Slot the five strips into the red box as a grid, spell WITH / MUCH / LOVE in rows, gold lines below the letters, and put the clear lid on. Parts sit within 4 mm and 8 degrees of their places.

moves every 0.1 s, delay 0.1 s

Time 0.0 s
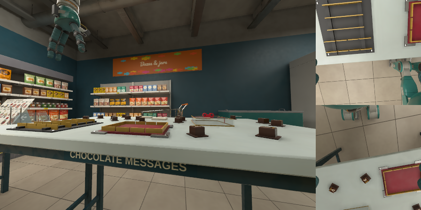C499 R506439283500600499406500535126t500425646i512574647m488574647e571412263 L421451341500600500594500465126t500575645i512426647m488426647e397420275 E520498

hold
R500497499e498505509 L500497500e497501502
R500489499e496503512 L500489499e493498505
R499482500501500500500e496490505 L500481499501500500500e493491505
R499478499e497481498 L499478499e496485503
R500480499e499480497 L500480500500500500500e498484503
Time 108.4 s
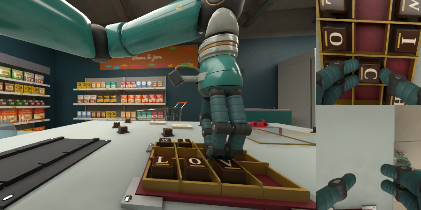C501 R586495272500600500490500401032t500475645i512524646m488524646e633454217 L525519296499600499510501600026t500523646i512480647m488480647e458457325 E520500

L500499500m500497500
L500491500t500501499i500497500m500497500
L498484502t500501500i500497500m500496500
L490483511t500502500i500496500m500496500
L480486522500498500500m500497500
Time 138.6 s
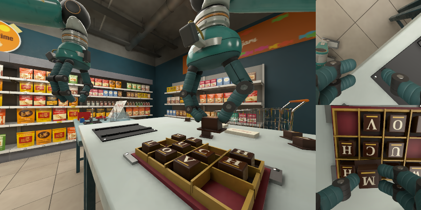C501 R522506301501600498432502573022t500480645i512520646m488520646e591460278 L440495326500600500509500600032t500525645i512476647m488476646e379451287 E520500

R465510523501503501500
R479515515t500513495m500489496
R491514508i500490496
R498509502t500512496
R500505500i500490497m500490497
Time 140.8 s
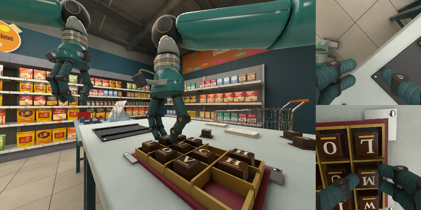C501 R505519312500600499436501577023t500480645i512520646m488520646e575467285 L440495326500600500509500600032t500525645i512476647m488476646e379451286 E520500

Rt500498500i500501500m500501500
Rt500497500i500503500m500503500
hold
R500498500
R501490500e500489499
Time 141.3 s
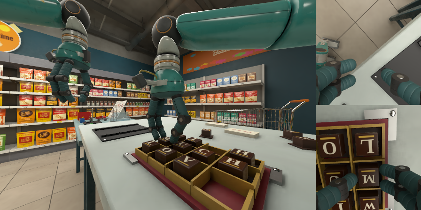C501 R505519312500600499436501577029t500477645i512523647m488523647e575467285 L440495326500600500509500600032t500525645i512476647m488476646e379451286 E520500

R503480499t500497500i500502500m500503500e502485498
R513476497i500503500
R527478495500501500500t500497500
R544485492500502500500
R558493489500503500500
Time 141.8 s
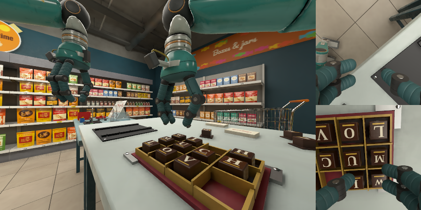C501 R514509310500600500437500578035t500474645i512525647m488526647e580462283 L440495326500600500509500600032t500525645i512476647m488476646e379451286 E520500

R566498488500504500500
R568500487500505500500e555500464
R569500487499505499500
R568500487499505499500
R568500487500505500500
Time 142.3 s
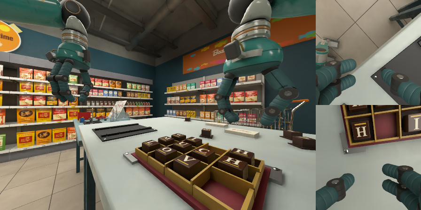C501 R550508304499600500444500583036t500473645i512526647m488526647e610462266 L440495326500600500509500600032t500525645i512476647m488476646e379451286 E520500

R569500487500505500500
R569500487499505499500e531497449
R568500488499505499500e524493450
R568500488500505499500
R569500487500505499500
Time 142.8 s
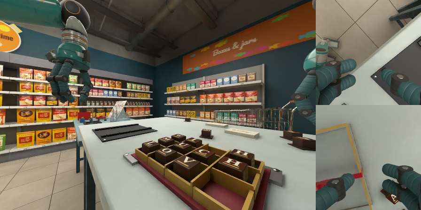C501 R588508296499600500452500588036t500473645i512526647m488526647e629462238 L440495326500600500509500600032t500525645i512476647m488476646e378451286 E520500

R569500487500505500500
R568500488500506500500
R568500488500506499500
R569500488500505499500
R569500488500505499500
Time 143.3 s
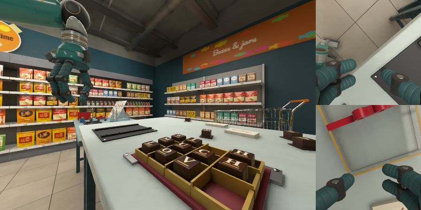C501 R627508289499600500461500592036t500473645i512526647m488526647e634460217 L440495326500600500509500600032t500525645i512476647m488476646e378451286 E520500

R569500487500505499500
R569500487500505499500e500499498
R568501488500505499500e499500505
R563502490
R555506492500502499500
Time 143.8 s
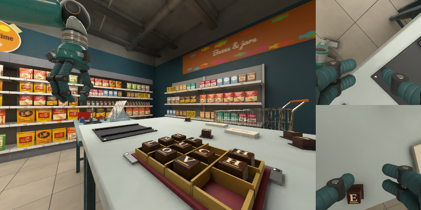C501 R664508282499600500470500595036t500473645i512526647m488526647e635460214 L440495326500600500509500600032t500525645i512476647m488476646e379450286 E520500

R538511494
R521516497
R509513500
R503508501
R500504501
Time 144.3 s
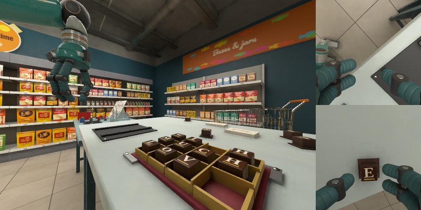C501 R679514279499600500471500596036t500473645i512526647m488526647e634464220 L440495326500600500509500600032t500525645i512476647m488476646e379451287 E520500

hold
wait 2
R500501500
hold
R500500500
hold
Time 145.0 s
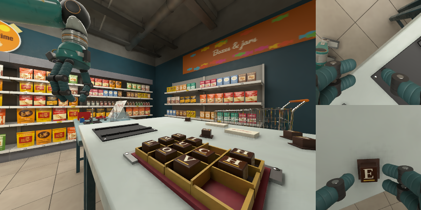C501 R679515279500600500471500596036t500473645i512526647m488526647e635464220 L440495326500600500509500600032t500525645i512476647m488476646e379451287 E520500

R500501500
R503507501
R505513502500501500500m500499500
R504516501t500504499i500497499m500496499
R502514500t500503500i500497500m500496500
R501509500t500504500i500495500m500495500
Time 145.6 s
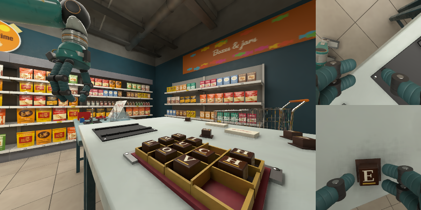C501 R681520280500600500472500596033t500474645i512525646m488524646e635466221 L440495326500600500509500600032t500525645i512476647m488476646e379451286 E520500

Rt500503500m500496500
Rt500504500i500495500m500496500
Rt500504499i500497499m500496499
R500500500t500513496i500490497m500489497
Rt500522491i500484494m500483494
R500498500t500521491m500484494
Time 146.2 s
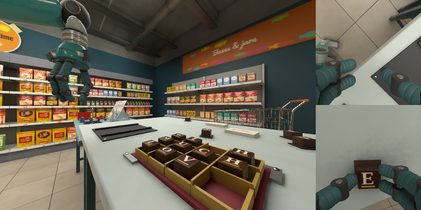C501 R681522280500600500472500596024t500478645i512520646m488519646e635467221 L440495326500600500509500600032t500525645i512476647m488476646e379451287 E520500

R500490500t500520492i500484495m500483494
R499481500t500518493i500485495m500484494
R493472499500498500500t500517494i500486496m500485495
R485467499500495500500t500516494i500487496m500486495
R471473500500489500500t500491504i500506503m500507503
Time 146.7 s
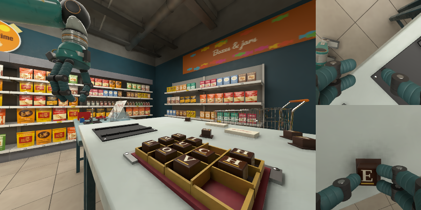C501 R680514280500600500471500596006t500489642i512513644m488511644e634464221 L440495326500600500509500600032t500525645i512476647m488476646e379451287 E520500

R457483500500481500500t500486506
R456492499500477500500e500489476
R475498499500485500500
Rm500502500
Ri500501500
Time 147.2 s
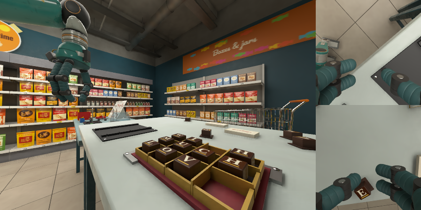C501 R662505280501600500445500583019t500481645i512518647m488518647e635459211 L440495326500600500509500600032t500525645i512476647m488476646e379451287 E520500

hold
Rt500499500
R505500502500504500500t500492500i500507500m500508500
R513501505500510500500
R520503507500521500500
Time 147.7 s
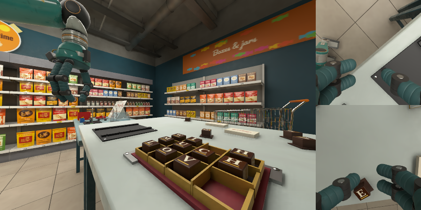C501 R663506280500600500446500584023t500479645i512520647m488519647e635459212 L440495326500600500509500600032t500525645i512476647m488476646e379451287 E520500

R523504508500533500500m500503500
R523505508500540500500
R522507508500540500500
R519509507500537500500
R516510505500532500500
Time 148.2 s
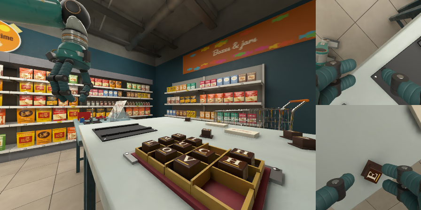C501 R675508284500600500503500600036t500473645i512525647m488526647e634463223 L440495326500600500509500600032t500525645i512476647m488476646e379451287 E520500

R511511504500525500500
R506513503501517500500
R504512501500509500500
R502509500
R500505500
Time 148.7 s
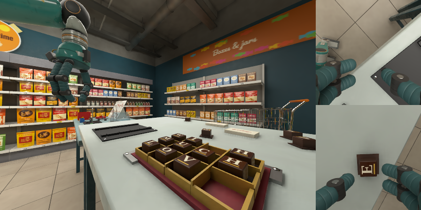C501 R680514286499600500544500590036t500473645i512525647m488526647e633466229 L440495326500600500509500600032t500525645i512476647m488476646e379451287 E520500

R499502500
R500501500
hold
hold
hold
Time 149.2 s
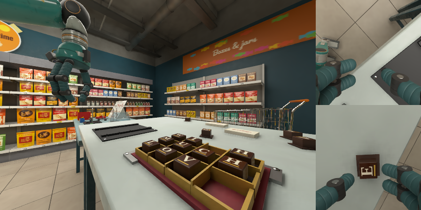C501 R680516286500600500544501590036t500473645i512525647m488526647e633467229 L440495326500600500509500600032t500525645i512476647m488476646e379451287 E520500

R499505500501500499500
R498510500i500499500e502500493 Le501500500
R498512499500501500500t500504499i500496499m500497499
R499511500t500503500m500497500
R500508500t500504500i500494500m500495500
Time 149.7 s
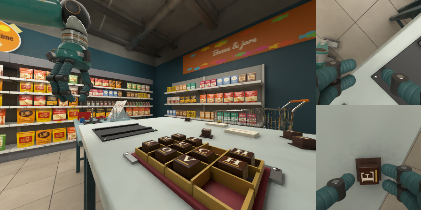C501 R680520286500600500544500590033t500474645i512524647m488525646e633467227 L440495326500600500509500600032t500525645i512476647m488476646e379451287 E520500

R500503501t500504500
Rt500504500m500496500
R500500500t500505499i500496499m500496499
Rt500514495i500489496m500490497
Rt500522491i500482493m500484494
R500499500t500518492i500485494m500486495
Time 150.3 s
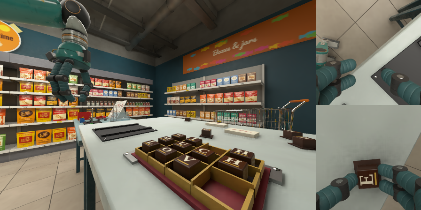C501 R680522286500600500544500590024t500479645i512519647m488520646e634468227 L440495326500600500509500600032t500525645i512476647m488476646e379451287 E520500

R500490500t500517493i500485494m500486495
R499480500t500516494i500485495m500487496
R493471499500498500500i500486495
R484468499500496500500t500515494
R470473498500491500500
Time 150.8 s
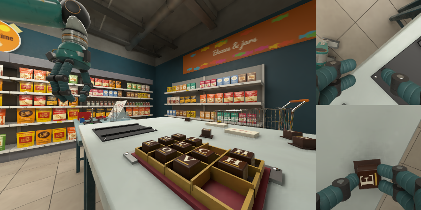C501 R678514286500600500543500590022t500480645i512519646m488520646e633465227 L440495326500600500509500600032t500525645i512476647m488476646e379451287 E520500

R455483498500485500500
R443492497500476500500
R436498496500468500500t500514495i500487496m500488497e501489473
R432500497500465501500
R431501497499464501500m500488496
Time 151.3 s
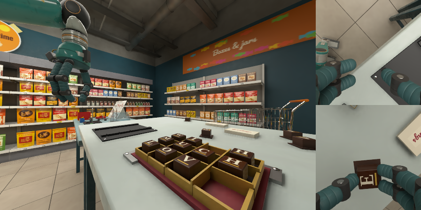C501 R653505285501600501508499600022t500480645i512519646m488520646e635459213 L440495326500600500509500600032t500525645i512476647m488476646e379451287 E520500

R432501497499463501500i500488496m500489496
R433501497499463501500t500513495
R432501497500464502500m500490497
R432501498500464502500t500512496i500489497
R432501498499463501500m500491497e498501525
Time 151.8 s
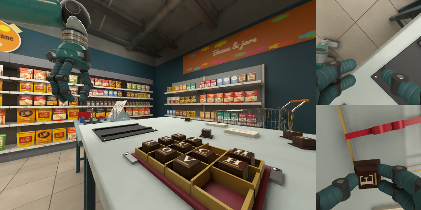C501 R616506283500600501444500583022t500480645i512519646m488520646e634458211 L440495326500600500509500600032t500525645i512476647m488476646e379451287 E520500

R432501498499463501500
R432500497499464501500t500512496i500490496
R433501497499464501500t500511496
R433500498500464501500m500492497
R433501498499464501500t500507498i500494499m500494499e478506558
